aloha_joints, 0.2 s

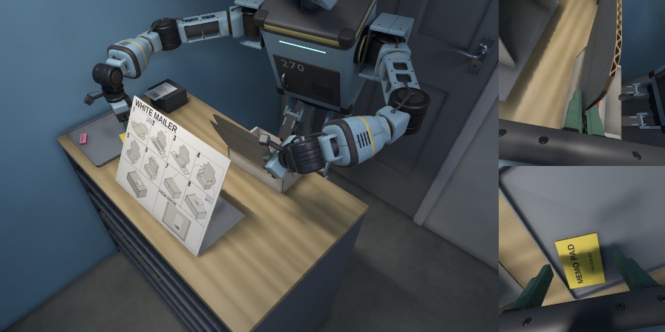R joints 109 54 -83 63 85 -88 35, 590 -486 64, 0 -1 -100, -44 -90 1, 89. L joints 117 30 -93 64 -39 83 -60, 565 101 168, -35 -68 -65, -93 15 35, 3. Torso joints 404. Base. Camera 1184 434 836, -60 -38 -71, -53 85 -2
[2.043, 0.518, -1.616, 1.120, -0.684, 1.454, -1.049, 0.02, 1.894, 0.941, -1.453, 1.104, 1.488, -1.531, 0.617, 0.81, 0.404, 0.000, 0.000, 0.000]

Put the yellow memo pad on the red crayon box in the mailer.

[2.043, 0.516, -1.616, 1.116, -0.684, 1.455, -1.051, 0.00, 1.858, 0.921, -1.451, 1.066, 1.481, -1.496, 0.613, 0.81, 0.404, 0.000, 0.000, 0.000]
